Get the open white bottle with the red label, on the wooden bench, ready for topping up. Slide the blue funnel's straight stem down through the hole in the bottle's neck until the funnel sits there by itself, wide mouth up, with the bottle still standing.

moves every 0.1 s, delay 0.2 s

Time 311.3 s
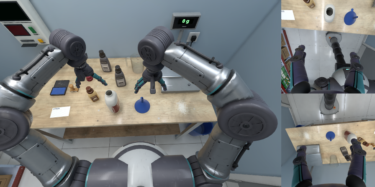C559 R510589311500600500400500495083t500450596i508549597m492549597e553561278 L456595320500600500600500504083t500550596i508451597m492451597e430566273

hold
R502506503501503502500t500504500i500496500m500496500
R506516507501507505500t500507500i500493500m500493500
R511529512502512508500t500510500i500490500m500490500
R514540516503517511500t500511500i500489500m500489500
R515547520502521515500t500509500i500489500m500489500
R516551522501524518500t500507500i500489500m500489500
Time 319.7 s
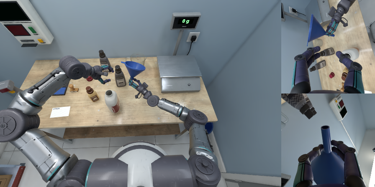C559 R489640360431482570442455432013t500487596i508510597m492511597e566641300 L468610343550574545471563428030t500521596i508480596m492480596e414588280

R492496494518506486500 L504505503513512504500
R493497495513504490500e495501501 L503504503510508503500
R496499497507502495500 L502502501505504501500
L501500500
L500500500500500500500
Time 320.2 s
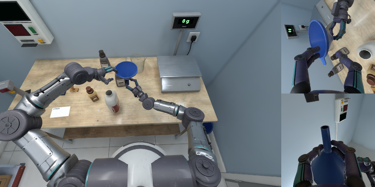C559 R484637356433474569428499430013t500487596i508510597m492511597e562638302 L470613346556566550451575456030t500521596i508480596m492480596e412592281

hold
L501500500
Rt500512495i500491496m500490496 L503505502
L506510505499500500500t500499500i500501500m500501500
Rm500491496 L507512506t500496500i500504500m500504500e505506509
Rt500511496 L506511506499500500500
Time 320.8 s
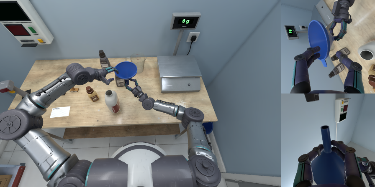C559 R484637356433474569428500430013t500486596i508510597m492511597e562639302 L471615347556566550451575456030t500521596i508480596m492480596e412593282

Ri500492497 L505509505t500496500i500504500m500504500
L504507503t500499500i500501500m500501500
L502504501t500495499i500504500m500504500
L501501500t500498500i500502500m500502500
Lt500498500
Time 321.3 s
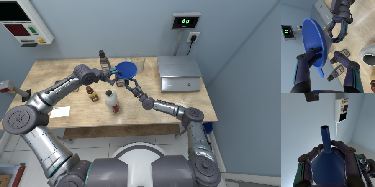C559 R484637356433474569428500430013t500486596i508510597m492511597e562639302 L474620349556566549451575455022t500517596i508484596m492484596e414595285

Lt500494499i500505499m500505499
Lt500499501i500502501m500502501
Rm500492497 Lt500497501i500504501m500504501
Lt500497501i500503501m500503501
Lt500496500i500505500m500505500
Lt500495500i500506500m500506500
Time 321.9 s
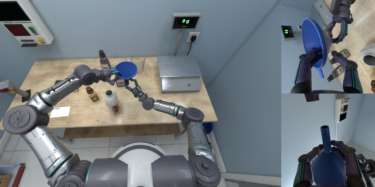C559 R484637356433474569428500430013t500486596i508510597m492511597e562639302 L474620349556566549451575455013t500513596i508488597m492488597e415595285

Lt500495500i500506500m500506500
Lt500495500i500506500m500506500
Rt500509497i500494498m500494498 Lt500495500i500505500m500505500
Rt500503499i500498499m500498499 Lt500497498i500503498m500503498
Rt500499500i500501500m500501500 Lt500493495i500506496m500506496
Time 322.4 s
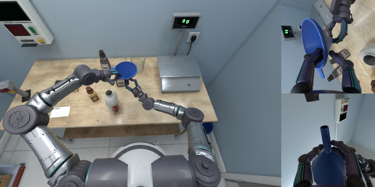C559 R484637356433474569428500430013t500486596i508510597m492511597e562639302 L474620349556566549451575455001t500507597i508495598m492495598e415595285

Lt500489493i500509494m500509494
Rt500499500i500501500 Li500508496m500508496
Rt500499500i500501500m500501500 Lt500490495
Rt500497500i500502500m500502500
Rt500498500
Rt500499500
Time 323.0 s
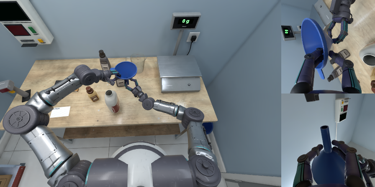C559 R484637356433474569428500430017t500484596i508513597m492513597e562639302 L474620349556566549451575455000t500506595i508496596m492496596e415595285

Rt500501500i500503500m500502500
R501499498t500500499i500503500m500502500
R508499492t500496500i500506500m500505500
R518500485t500496500 L498499499
R529500478m500504500 L490497496
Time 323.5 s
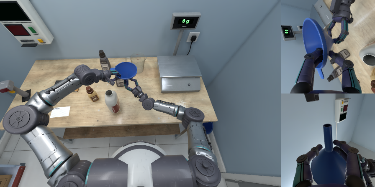C559 R485637356433474569428500430021t500483596i508516597m492516597e562639302 L474620349556566549451575455000t500506595i508495596m492496596e415595285

R537500474 L479495492501499500500
R539499477e539497478 L465495487501497500500
R537499482 L456497484500497500500
R529499488 L456502485500497500500
R521500493 L461507487
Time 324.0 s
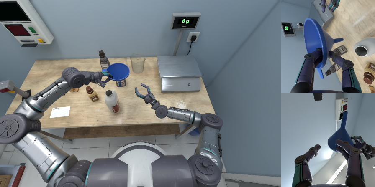C559 R502638344433474569428500430029t500479596i508520597m492520597e579638294 L462618345555566551452575455000t500505595i508495597m492496597e409596279

R511500497 L472510490501498500500
R504500499 L482511493
L491507496500499501500
hold
L500500500
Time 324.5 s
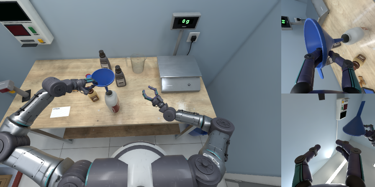C559 R510638342433474569428500430029t500479596i508520597m492520597e588635288 L446623340553565554454576454000t500505595i508495597m492496597e401602267

hold
L500501500
L500504500501500498500
L500508500501500497500
L500511500502500496500
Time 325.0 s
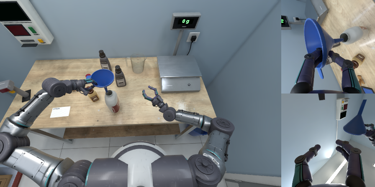C559 R510638342433474569428500430029t500479596i508520597m492520597e588635288 L446624339553566554454575454000t500505595i508495597m492496597e400603266

L500514500503500496500
L500517499
L500518499501500499500
L500518499501500498500
L499518499502500498500
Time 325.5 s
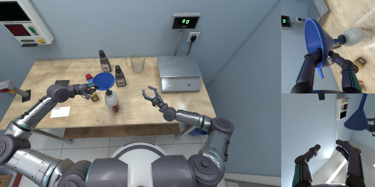C559 R510638342433474569428500430029t500479596i508520597m492520597e588635288 L446631339556561556458579456000t500505595i508495597m492496597e399606265

L499517499
L500516499501500499500
L500514499501500498500
L499511499501500499500
L499508500501500500500
